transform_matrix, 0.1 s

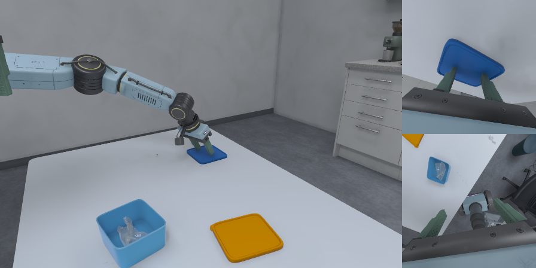R 421 -1 358, 0 0 -100, 0 -100 0, 110. L 570 620 24, 23 41 -88, -89 46 -1, 56. Camera 815 -232 425, -27 89 -36, 96 28 -3
right matrix: 1.000 0.000 0.001 0.421 0.000 -1.000 0.002 -0.001 0.001 -0.002 -1.000 0.358; gripper: 0.110
left matrix: -0.399 -0.889 0.226 0.570 -0.786 0.459 0.414 0.620 -0.472 -0.013 -0.882 0.024; gripper: 0.056

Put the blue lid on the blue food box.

right matrix: 1.000 0.000 0.000 0.422 0.000 -1.000 0.001 0.000 0.000 -0.001 -1.000 0.357
left matrix: -0.401 -0.888 0.225 0.570 -0.788 0.459 0.411 0.620 -0.468 -0.013 -0.883 0.019
